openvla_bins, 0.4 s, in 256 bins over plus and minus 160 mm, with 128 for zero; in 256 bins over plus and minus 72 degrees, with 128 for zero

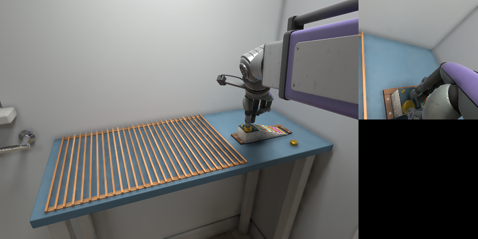R 217 4 685, 1 89 45, 44 -41 80, 16, tips 15 32 122, 24 63 123, 6 64 123, -8 31 78, -18 32 71. Base. Camera 396, -1 -89 -45

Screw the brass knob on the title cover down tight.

128 128 128 127 81 104 70 128 127 128 128 129 128 128 129 128 128 128 128 128 128 128 128 128 128
